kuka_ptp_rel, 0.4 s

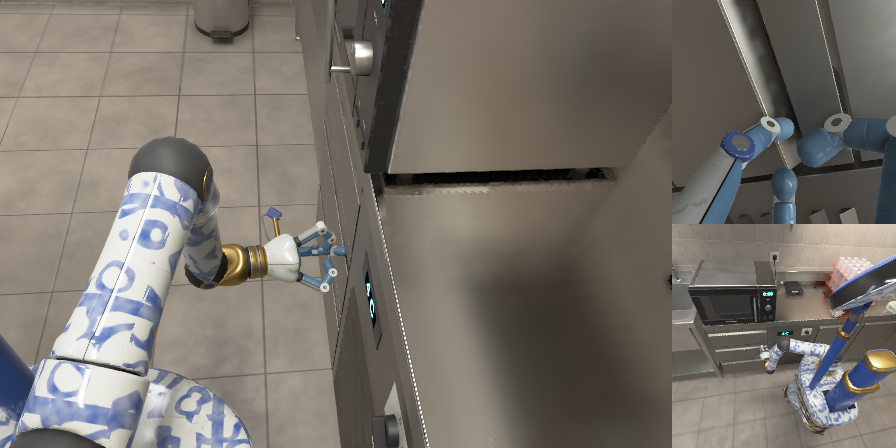R joints -75 74 3 98 -113 82 -138, 392 451 132, 98 17 -13, 22 -75 63, 10, tips 0 1 146, 17 10 109, -16 9 109. Torso joints 297. Camera 249 -152 965, 13 62 -77, 99 -12 8

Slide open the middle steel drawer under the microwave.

PTP_REL {A1 0.72, A2 -1.02, A3 -0.75, A4 0.29, A5 -0.72, A6 -1.08, A7 -0.35}
GRIP(9.6)
